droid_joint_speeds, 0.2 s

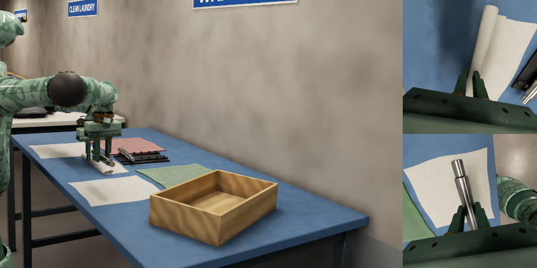R joints 130 68 -120 129 -114 97 -63, 397 -300 119, 0 0 -100, -100 -1 0, 23. L joints 83 13 -81 95 112 -117 29, 466 6 38, 1 0 -100, 100 0 1, 14. Torso joints 259. Base. Camera -99 -1630 496, 54 82 -20, 84 -54 6

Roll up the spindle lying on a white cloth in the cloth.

[0.00, 0.00, 0.00, 0.00, 0.00, 0.00, 0.00, 0.88, 0.01, -0.05, 0.03, -0.16, 0.00, 0.00, -0.12, 0.87, 0.000, 0.000, 0.000, 0.00]
